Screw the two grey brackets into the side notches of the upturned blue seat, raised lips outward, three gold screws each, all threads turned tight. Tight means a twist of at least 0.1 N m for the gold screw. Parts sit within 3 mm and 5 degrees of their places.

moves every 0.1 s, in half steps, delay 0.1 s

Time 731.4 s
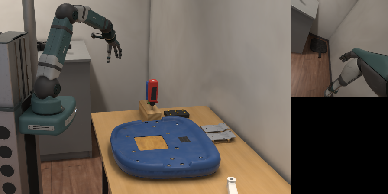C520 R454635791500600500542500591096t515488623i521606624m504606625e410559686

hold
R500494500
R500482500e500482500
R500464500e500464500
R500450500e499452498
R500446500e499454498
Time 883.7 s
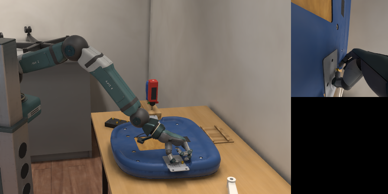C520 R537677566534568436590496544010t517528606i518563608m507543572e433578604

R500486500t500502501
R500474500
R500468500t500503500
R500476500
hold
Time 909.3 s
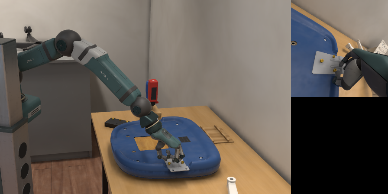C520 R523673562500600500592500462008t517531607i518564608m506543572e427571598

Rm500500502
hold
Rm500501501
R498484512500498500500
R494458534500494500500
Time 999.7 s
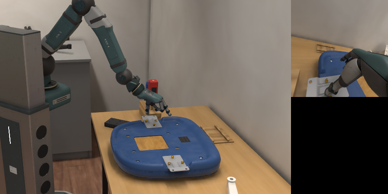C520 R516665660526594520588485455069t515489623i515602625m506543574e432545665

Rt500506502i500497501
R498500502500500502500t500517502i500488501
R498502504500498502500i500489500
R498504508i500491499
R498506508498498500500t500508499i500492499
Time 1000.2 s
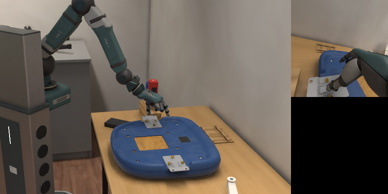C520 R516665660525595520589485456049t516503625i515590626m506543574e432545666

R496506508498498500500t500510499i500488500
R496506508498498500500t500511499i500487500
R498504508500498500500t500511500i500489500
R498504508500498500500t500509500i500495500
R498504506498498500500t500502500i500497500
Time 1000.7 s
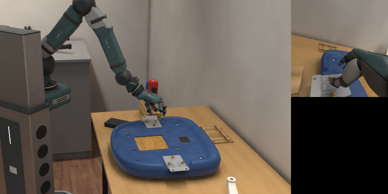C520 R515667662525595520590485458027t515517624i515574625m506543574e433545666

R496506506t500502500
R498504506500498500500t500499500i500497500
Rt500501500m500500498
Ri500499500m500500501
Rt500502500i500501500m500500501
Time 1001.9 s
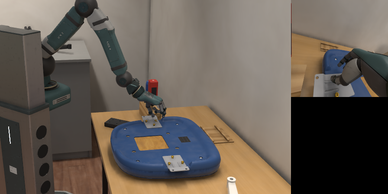C520 R516670663525595520590485459022t515521624i515573625m506543574e436547666

R504506498
R504504498
hold
R502502500
hold
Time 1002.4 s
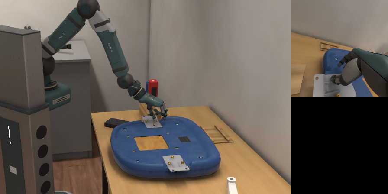C520 R517671663525595519590485459022t515521624i515573625m506543574e437548666

hold
hold
R500500498
hold
R500502498
hold
R500500498
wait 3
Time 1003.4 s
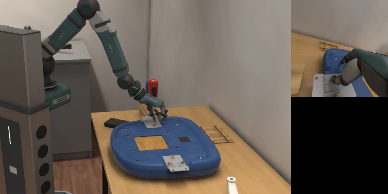C520 R517672663525595519590485459022t515521624i515573625m506543574e437549666

hold
R500502500
hold
hold
hold
R500500500
R502502500
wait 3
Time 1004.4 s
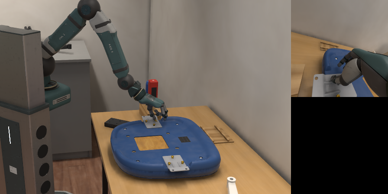C520 R518672663525595519590485459022t515521624i515573625m506543574e438549666

R498498500
R496496500
R492492502
R490492502
R488492502
R484494500
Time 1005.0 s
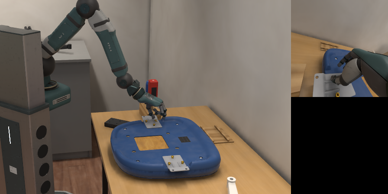C520 R516671663525595519590485459022t515521624i515573625m506543574e436548666

R482496500
R484496500500500500500
R490498500
hold
hold
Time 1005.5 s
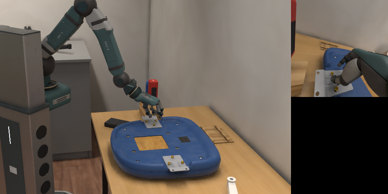C520 R513670663525595519590485459022t515521624i515573625m506543574e434546666

hold
R506502500
R514506500
R518508500
R516506500
R512504500
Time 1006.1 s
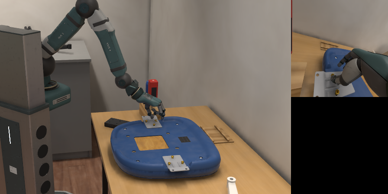C520 R515671663525595519590485459022t515521624i515573625m506543574e436547666

R508504500
R506504500
R504504498
R504504498
R504504498
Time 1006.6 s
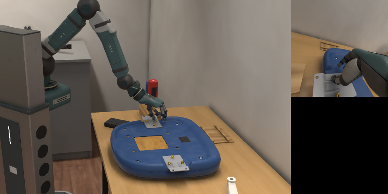C520 R517672663525595519590485459022t515521624i515573625m506543574e437549666

hold
hold
hold
R502500500
Rt499500500
R502498500
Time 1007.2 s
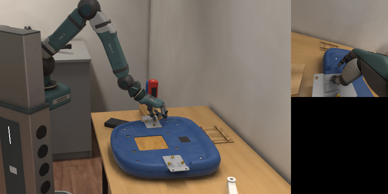C520 R518672663525595519590485459022t515521624i515573625m506543574e438549666

R502498500
hold
R502500500
hold
hold
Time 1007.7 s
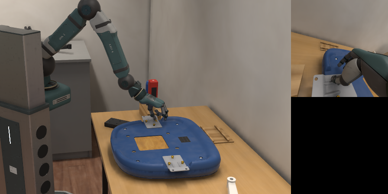C520 R518672663525595519590485459022t515521624i515573625m506543574e438549666

hold
hold
R502498500
hold
R504498500
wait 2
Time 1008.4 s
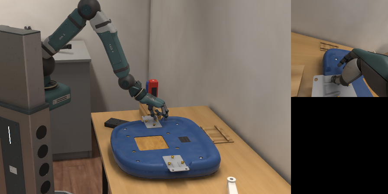C520 R519672663525595519590485459022t515521624i515573625m506543574e438549666

Rt501500500
hold
hold
hold
Rt500501500
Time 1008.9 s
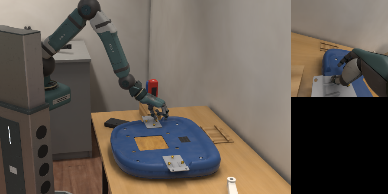C520 R519672663525595519590485459022t515521624i515573625m506543574e438549666

hold
hold
R502498500
hold
R504498500
hold
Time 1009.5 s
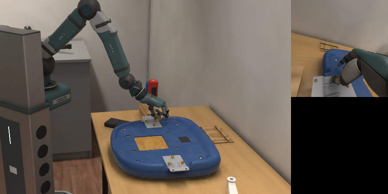C520 R519672663525595519590485459022t515521624i515573625m506543574e438549666

hold
hold
hold
R502500498
hold
hold
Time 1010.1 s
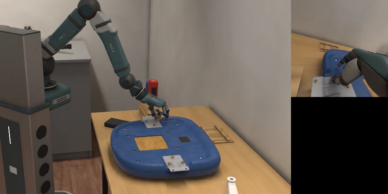C520 R520671663525595519590485459022t515521624i515573625m506543574e438549666

hold
hold
Rt499501500
hold
hold
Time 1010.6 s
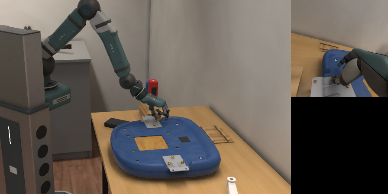C520 R520671662525595519590485459022t515521624i515573625m506543574e438549666

hold
R502500500
R504500500t501499500
R504500498
hold
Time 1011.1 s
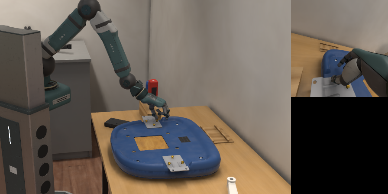C520 R520671662525595519590485459021t515522624i515573625m506543574e438549666

R502500500
hold
hold
hold
hold
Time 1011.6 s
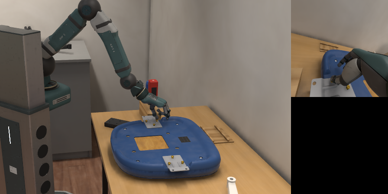C520 R521671662525595519590485459022t516521624i515573625m506543574e438549666

hold
R500498498
R500494498
R500492496
R500490490500502500500
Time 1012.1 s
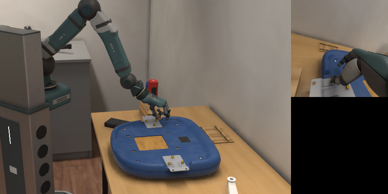C520 R521671662525595519590485459022t516521624i515573625m506543574e438549666

R498490486
R498494488500502500500
hold
hold
R500500500
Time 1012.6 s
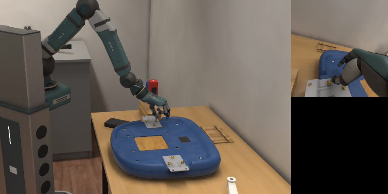C520 R520669660525595519589485458022t516521624i515573625m506543574e437548665

hold
R498498502498498502500
R498500504496494502500
R498500504494494502500
R498500504494494502500
R496498504494494502500
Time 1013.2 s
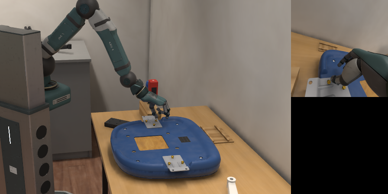C520 R520669660523596516591485462022t516521624i515573625m506543574e436548665

R496500504494492502500
R498500504494492502500
R498500504494492502500
R498498504494494502500
R496500506494494502500
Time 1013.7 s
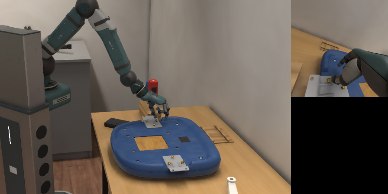C520 R519669661520597512594485469022t516521624i515573625m506543574e436547666

R496500506494494502500
R496500504494492502500
R498498504494492502500
R498500504494494502500
R498500506494494502500
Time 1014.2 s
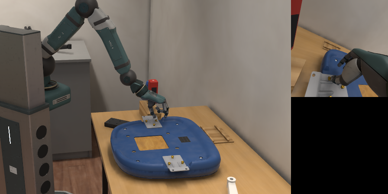C520 R518669662518598508596485475022t516521624i515573625m506543574e435547667

R496500506494494502500
R498502504496494502500
R498506502
R500510502498498500500
R500510502
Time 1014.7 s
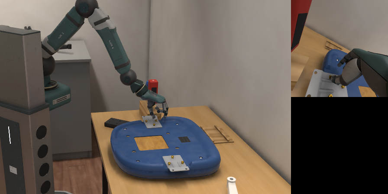C520 R517670663516598506597485480022t516521624i515573625m506543574e436547667

R500508502
R500508502
hold
hold
hold
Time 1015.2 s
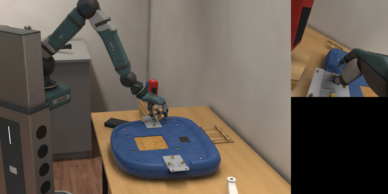C520 R517672663517598506597485480022t516521624i515573625m506543574e437548667

R502502500
R504504500
R504504500
R504500500
R504500500
R504500500
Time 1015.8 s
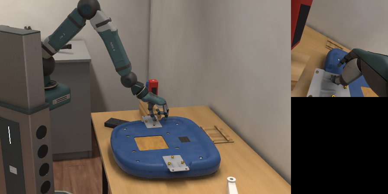C520 R518672663517598506597485480022t516521624i515573625m506543574e438549667

R504498500
R504498500500500500500
hold
hold
Rt500501500
